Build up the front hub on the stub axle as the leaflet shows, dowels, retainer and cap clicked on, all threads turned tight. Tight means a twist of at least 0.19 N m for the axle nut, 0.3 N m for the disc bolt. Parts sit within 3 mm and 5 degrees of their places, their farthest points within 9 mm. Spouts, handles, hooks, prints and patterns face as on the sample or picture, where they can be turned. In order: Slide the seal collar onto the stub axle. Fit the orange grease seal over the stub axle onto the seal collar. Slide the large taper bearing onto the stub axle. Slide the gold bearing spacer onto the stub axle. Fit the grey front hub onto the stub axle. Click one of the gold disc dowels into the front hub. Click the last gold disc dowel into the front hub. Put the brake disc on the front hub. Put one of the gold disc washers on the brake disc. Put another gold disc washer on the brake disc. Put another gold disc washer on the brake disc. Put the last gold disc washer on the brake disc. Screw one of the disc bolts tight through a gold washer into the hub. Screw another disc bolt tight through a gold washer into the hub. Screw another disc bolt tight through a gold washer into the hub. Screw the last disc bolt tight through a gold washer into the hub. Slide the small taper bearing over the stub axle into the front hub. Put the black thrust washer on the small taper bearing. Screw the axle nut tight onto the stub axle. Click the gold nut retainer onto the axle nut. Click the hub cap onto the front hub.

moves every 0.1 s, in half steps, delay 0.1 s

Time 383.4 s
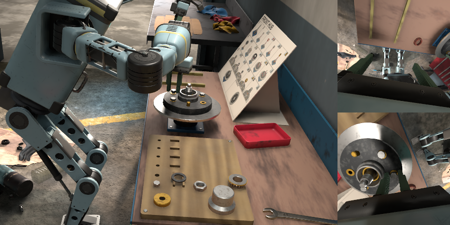C527 R514644570500600500401500517024e491599496 L515617671476593472507473404110e478581742

R500500500500394500500e502492499
R500498500500394500500
R500498500500394500500
R500498500500394500500
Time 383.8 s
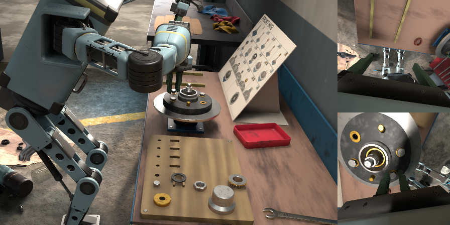C527 R514644570500600499420500441024e491598496 L515617671476593472507473404110e479582742

R500502500500394500500
R500502500500392500500e500498500
R500500500500392500500
R500500500500394500500
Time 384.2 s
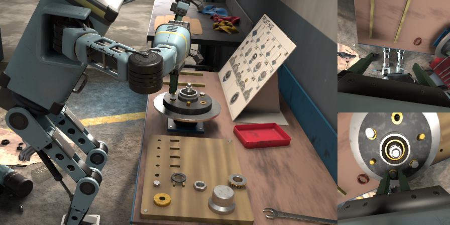C527 R514644570500600499488499401024e491599496 L515617671476593472507473404110e479582742

R500500500500402500500
R500500500500438500500
R500500500500478500500
hold
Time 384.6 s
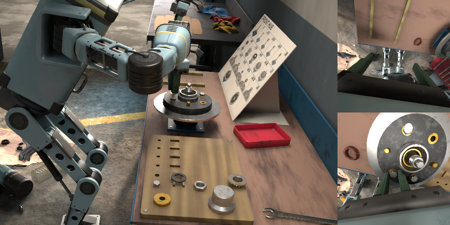C527 R514644570501600499551499414024e491599496 L515617671476593472507473404110e479582742

R500500500500500500476
hold
hold
hold
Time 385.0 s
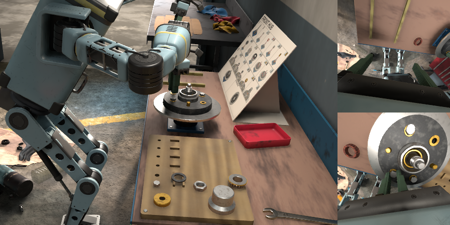C527 R514644570501600499553499415016e491599496 L515617671476593472507473404110e479582742

R500500500500508500500e500492500
R500500500500546500500e500492500
R500500500500586500500
R502500499500602500500
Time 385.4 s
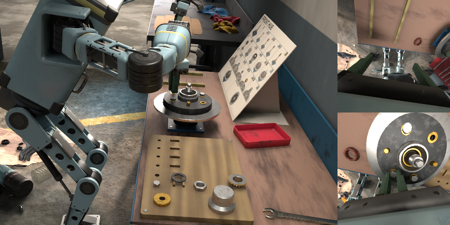C527 R514644570500600499540499408016e491598496 L515616671476593472507473404110e479582742

R501500497500606500500
R501500497500606500500
R501500497500606500500e497494497
R501500497500608500500
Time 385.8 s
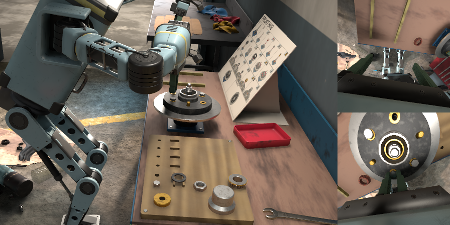C527 R514644571500600500463500407016e492599496 L515617671476593472507473404110e479582743

R501500496500608500500
R501500496500606500500
R501500496500606500500
R498500494500606500500e499494498
